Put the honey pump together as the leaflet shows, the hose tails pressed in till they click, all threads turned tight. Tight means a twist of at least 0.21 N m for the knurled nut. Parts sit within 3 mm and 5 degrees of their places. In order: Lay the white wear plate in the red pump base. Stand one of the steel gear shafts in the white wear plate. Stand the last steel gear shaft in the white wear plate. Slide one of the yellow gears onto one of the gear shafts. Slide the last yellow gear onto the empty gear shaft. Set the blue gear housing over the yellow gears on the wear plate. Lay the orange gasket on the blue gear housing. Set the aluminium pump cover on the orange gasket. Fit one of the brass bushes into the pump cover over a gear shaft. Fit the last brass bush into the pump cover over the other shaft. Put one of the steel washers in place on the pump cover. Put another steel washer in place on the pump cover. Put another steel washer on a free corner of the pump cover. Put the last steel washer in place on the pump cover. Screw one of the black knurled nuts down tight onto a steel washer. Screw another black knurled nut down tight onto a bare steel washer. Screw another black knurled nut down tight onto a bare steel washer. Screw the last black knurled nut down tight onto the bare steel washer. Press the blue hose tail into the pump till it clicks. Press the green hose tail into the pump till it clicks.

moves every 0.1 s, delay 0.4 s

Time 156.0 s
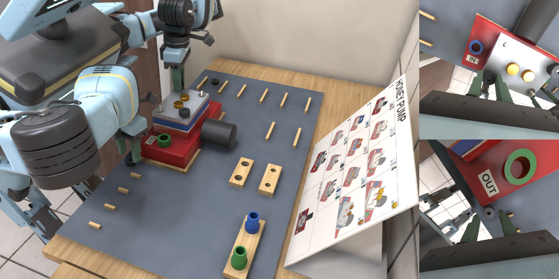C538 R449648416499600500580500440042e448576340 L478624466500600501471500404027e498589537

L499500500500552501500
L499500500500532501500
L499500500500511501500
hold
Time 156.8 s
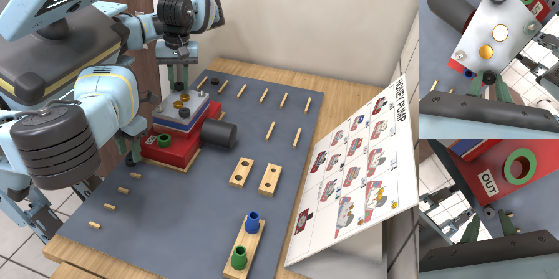C538 R449647416499600500580500440042e448576340 L478624466500600500400500497027e499594535

L500500500500450501500e497491505
L500500500500444500500
L500500500500442500500
L500500500500442500500e497491504
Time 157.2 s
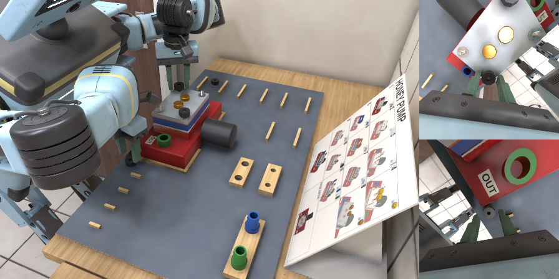C538 R449647416499600500580500440042e448576340 L478624466500600500403500477035e499594535

L500500500500442500500
L500500500500442500500
L500500500500442500500e496490503
L500500500500442500500
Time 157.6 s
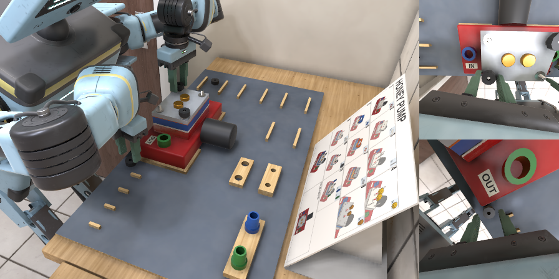C538 R449647416499600500580500440042e448576340 L478625466499600500453500412035e498590537

L500499500500442500500
L500500500500443500500
L500500500500443500500e496490502
L500500500500442500500
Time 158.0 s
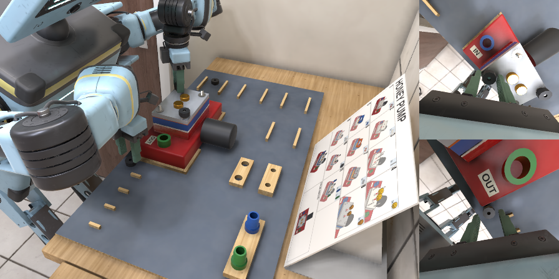C538 R449648416499600500580500440042e448576340 L478625466500600500538500407035e497586538

L500500500500442500500
L500500500500442500500
L500500500500442500500e496490502
L500500500500442501500
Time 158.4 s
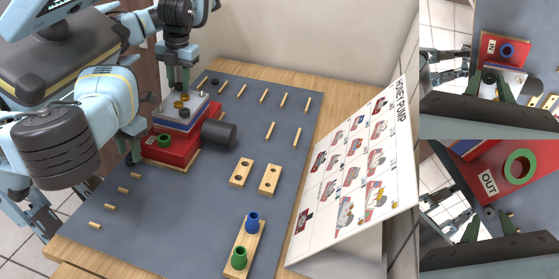C538 R449648416499600500580500440042e448576340 L478625466500600500595500469035e495583540

L500500500500442500500
L500500500500443500500
L500499500500443500500e496491502
L500500500500442500500
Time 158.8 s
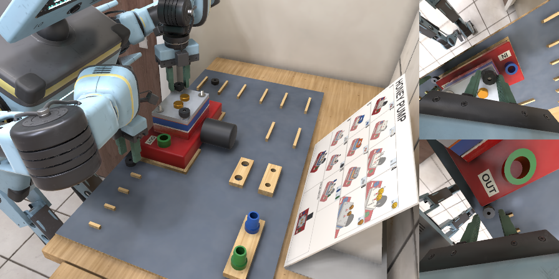C538 R449647416499600500580500440042e448576340 L478625466500600500585500553035e494580540

L500500500500446500500
L500500500500467500500
L500500500500488500500
L500500500
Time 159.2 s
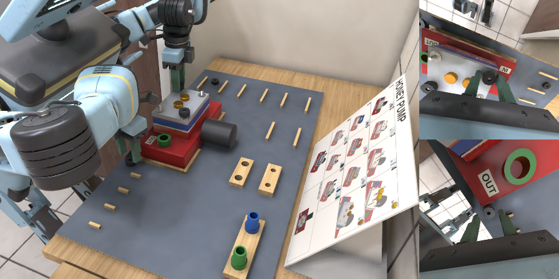C538 R449647416499600500580500440042e448576340 L478624466500600500514500599035e493576541

hold
L500500500500502500487
L500500500500509500500
L500500500500518500500e500500501
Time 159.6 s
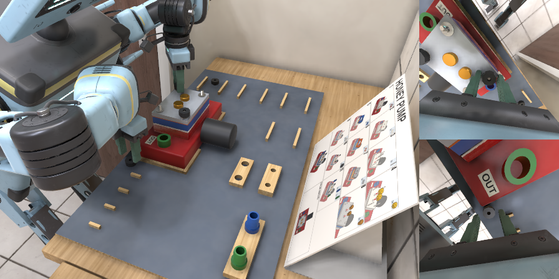C538 R449647416499600500580500440042e448576340 L478625466500600501473499596035e492575541

L500500500500534500500
L500500500500549500500
L500500500500556500492e503507499
L500500499500557500500
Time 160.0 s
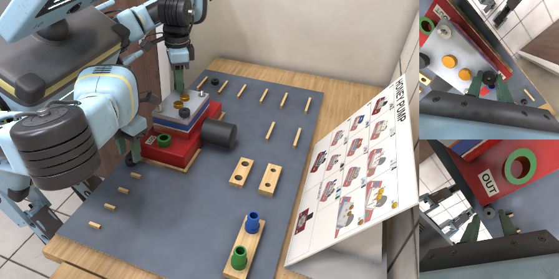C538 R449647416499600500580500440042e448576340 L478625466500600501482499598028e492575541

L500500499500557500500
L500500499500556500500e503506498
L500500499500557501500
L500500499500557501500
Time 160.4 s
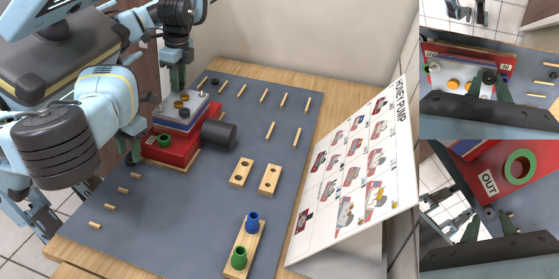C538 R449648416499600500580500440042e448576340 L478625466500600501552500585028e493577541

L500500499500556500500e503507497
L499500499500556500500
L499500499500557500500e503507499
L499500499500557501500
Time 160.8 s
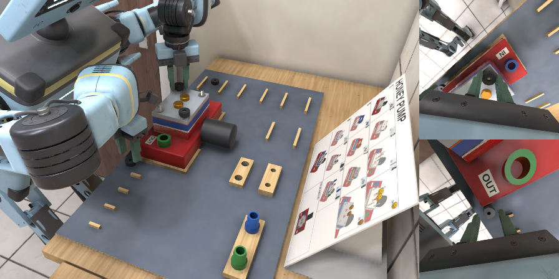C538 R449647416499600500580500440042e448576340 L478625466500600501599500516028e494581540

L499500499500557501500e503507497
L499500499500557500500
L499500499500557500500
L499500500500557500504e503508498
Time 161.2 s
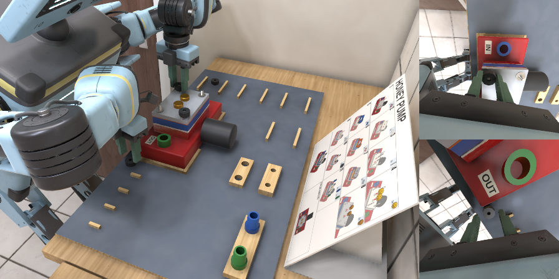C538 R449648416499600500580500440042e448576340 L478625466500600500577500437028e496584539

L500500500500558500500
L500500500500558500500e502507498
L499500500500559500500
L499500500500556500490
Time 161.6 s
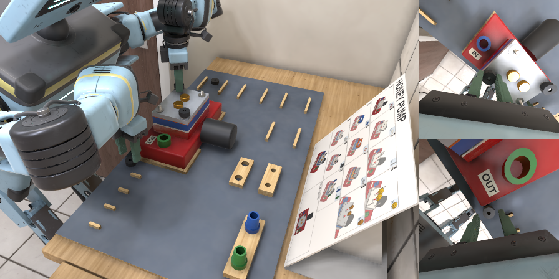C538 R449647416499600500580500440042e448576340 L478625466500600500504500400027e497587538

L500500499500535500490e502505498
L500500499500514500500
hold
hold
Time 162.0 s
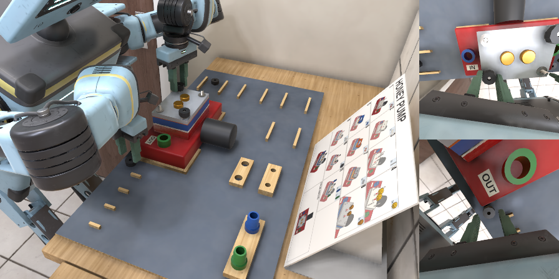C538 R449647416499600500580500440042e448576340 L478625466500600500428500430029e498591537

hold
L499500499500500500504
hold
hold
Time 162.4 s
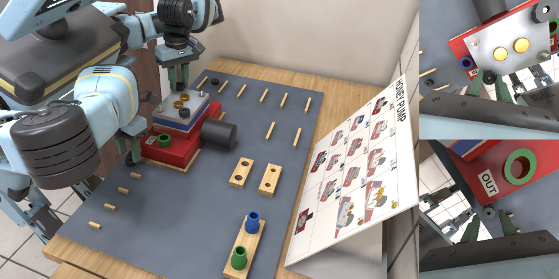C538 R449648416499600500580500440042e448576340 L478625466500600500415500447027e498592536

R500504500501499500500 L499500499500523500500
R499509500 L499500499500542500500e502505498
R499513499 L500500499500534500500
R500514500
R500509500
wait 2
